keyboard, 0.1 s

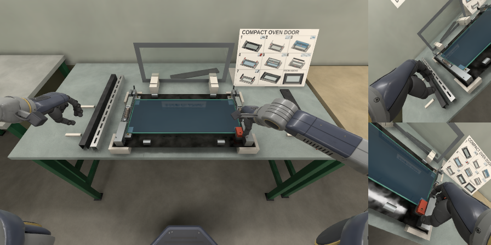R 240 535 406, -1 100 1, 2 -1 100, 38, tips 15 11 124, 15 84 125, 7 44 66, -10 42 58, -22 41 52. L -372 425 360, 5 98 17, -25 18 -95, 17, tips 15 -31 125, 23 -63 125, 6 -63 126, -10 -40 66, -21 -40 59. Base. Head 0 51. Camera 1455, 0 78 62, 100 0 0

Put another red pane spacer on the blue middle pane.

R> d20 r2 s1 z6 middle 0 0 3 ring 0 1 4 little -1 0 -2 L> x1
